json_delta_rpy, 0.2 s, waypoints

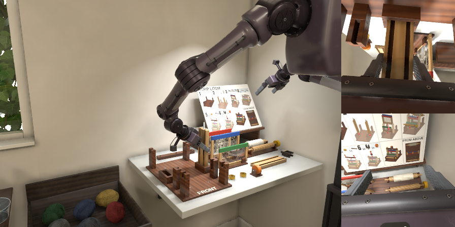R 555 -138 367, 74 8 -67, 14 -99 3, 110. L 440 283 129, 17 -75 -64, 98 22 0, 58. Base. Camera -598 747 537, 94 -28 -21, -28 -96 0

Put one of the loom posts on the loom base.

{"right": {"position": {"x": 0.0, "y": 0.0, "z": 0.1}}, "left": {"position": {"x": 0.0, "y": 0.0, "z": -1.1}, "grip": 0.63}}
